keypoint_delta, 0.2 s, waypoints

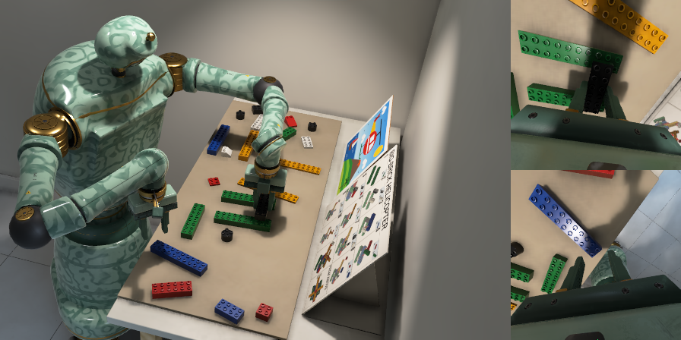R -187 1002 1046, 1 100 -1, -87 0 -50, 43. L 96 1033 1207, 1 100 0, 98 0 -18, 30. Base. Camera 1084, 4 60 80, 100 -7 0

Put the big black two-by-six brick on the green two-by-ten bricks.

R500500500 L500504499469499506529499495 B500500500
